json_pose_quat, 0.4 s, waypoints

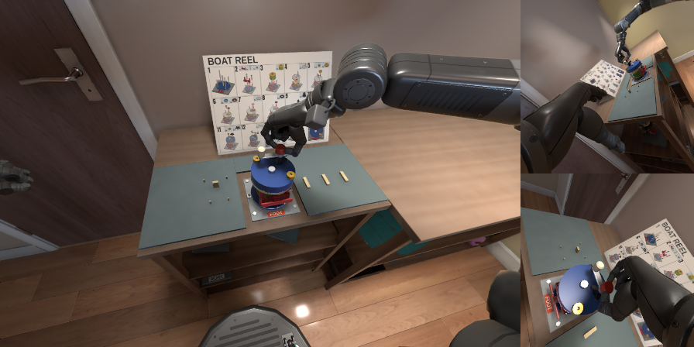R 476 -153 152, 0 0 -100, 74 67 0, 10, tips 17 29 107, 18 63 108, 6 43 66, -10 40 59, -21 40 54. L 388 345 187, 21 -45 -87, -37 78 -50, 96, tips 15 12 123, 21 -106 124, 4 -106 125, -13 -107 122, -28 -104 102. Base. Head -13 40. Camera 155 -18 461, 63 -17 -76, -22 -97 4
{"right": {"position": [0.476, -0.153, 0.152], "rotation": [0.001, -0.406, -0.914, 0.000], "gripper": 0.010, "thumb": [0.017, 0.029, 0.107], "index": [0.018, 0.063, 0.108], "middle": [0.006, 0.043, 0.066], "ring": [-0.010, 0.040, 0.059], "little": [-0.021, 0.040, 0.054]}, "left": {"position": [0.388, 0.345, 0.187], "rotation": [0.057, -0.210, 0.943, -0.253], "gripper": 0.096, "thumb": [0.015, 0.012, 0.123], "index": [0.021, -0.106, 0.124], "middle": [0.004, -0.106, 0.125], "ring": [-0.013, -0.107, 0.122], "little": [-0.028, -0.104, 0.102]}, "base": [0.000, 0.000, 0.000], "head": [-0.227, 0.697]}

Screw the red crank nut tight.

{"right": {"position": [0.476, -0.153, 0.151], "rotation": [0.001, -0.483, -0.875, 0.000], "gripper": 0.000, "thumb": [0.020, 0.052, 0.094], "index": [0.022, 0.042, 0.095], "middle": [0.006, 0.043, 0.064], "ring": [-0.010, 0.041, 0.057], "little": [-0.021, 0.041, 0.052]}, "left": {"rotation": [0.055, -0.213, 0.943, -0.251]}, "head": [-0.230, 0.697]}
